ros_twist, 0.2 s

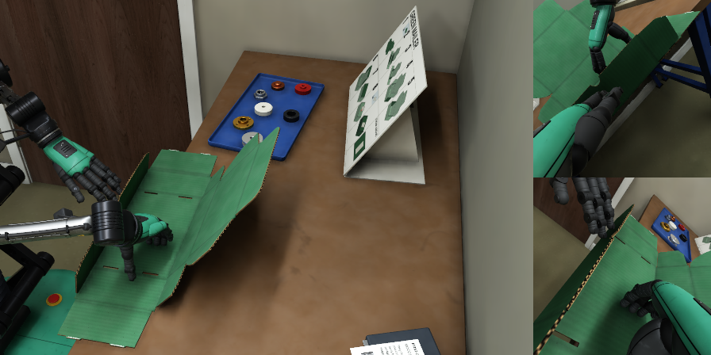R 537 -78 796, 1 1 -100, 2 100 1, 82, tips 15 -3 124, 21 94 125, 3 93 124, -12 95 122, -28 96 107. L 338 47 808, 7 -2 -100, -96 28 -7, 27, tips 55 -104 74, 27 -144 97, 4 -149 107, -18 -145 97, -39 -121 88. Base. Camera 966 -794 1656, -18 75 -64, 97 23 0

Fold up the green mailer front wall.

right_twist: {linear: {x: 0.000, y: 0.000, z: 0.000}, angular: {x: 0.00, y: 0.00, z: 0.00}}
right_gripper: {position: 0.078}
right_thumb: {thumb_x: 0.000, thumb_y: 0.000, thumb_z: 0.000}
right_index: {index_x: 0.000, index_y: 0.000, index_z: 0.000}
right_middle: {middle_x: 0.000, middle_y: 0.000, middle_z: 0.000}
right_ring: {ring_x: 0.000, ring_y: 0.000, ring_z: 0.000}
right_little: {little_x: 0.000, little_y: 0.000, little_z: 0.000}
left_twist: {linear: {x: 0.083, y: 0.007, z: -0.034}, angular: {x: 0.00, y: 0.00, z: 0.00}}
left_gripper: {position: 0.029}
left_thumb: {thumb_x: 0.000, thumb_y: 0.000, thumb_z: 0.000}
left_index: {index_x: 0.000, index_y: 0.000, index_z: 0.000}
left_middle: {middle_x: -0.002, middle_y: 0.001, middle_z: 0.000}
left_ring: {ring_x: 0.000, ring_y: 0.000, ring_z: 0.000}
left_little: {little_x: 0.000, little_y: 0.000, little_z: 0.000}
cmd_vel: {linear: {x: 0.000, y: 0.000}, angular: {z: 0.00}}
